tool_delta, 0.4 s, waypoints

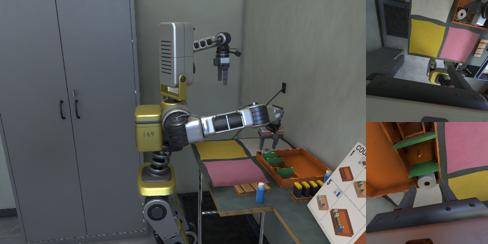R 413 596 1405, -4 95 31, -99 1 -13, 57. L 198 286 1556, 0 100 0, 9 0 -100, 110. Base. Camera 674, 0 31 95, 100 1 0

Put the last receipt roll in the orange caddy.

R518488449500509486500 B500500500
